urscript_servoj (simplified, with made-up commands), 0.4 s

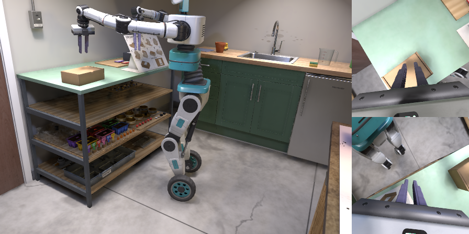R joints 102 34 -88 104 -69 87 -55, 403 -72 1040, -10 21 -97, 82 57 4, 16. L joints 93 23 -76 44 -90 86 -22, 677 195 1035, 20 -25 -95, -69 -72 4, 26. Torso joints 374. Base. Camera -240 1819 1307, 16 -92 -37, -98 -19 5
right: servoj([1.7767, 0.5997, -1.5276, 1.8132, -1.1993, 1.5193, -0.9524])
right: rq_move(223)
left: servoj([1.6255, 0.3951, -1.3308, 0.7656, -1.5677, 1.5042, -0.3818])
left: rq_move(203)
set_torso([0.374])
set_base([0.000, 0.000, 0.0000])

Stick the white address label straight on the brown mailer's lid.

right: servoj([1.7838, 0.9989, -1.4625, 1.7321, -0.9227, 1.5769, -0.8956])
right: rq_move(214)
left: servoj([1.6411, 0.3752, -1.3278, 0.6704, -1.5794, 1.4775, -0.5028])
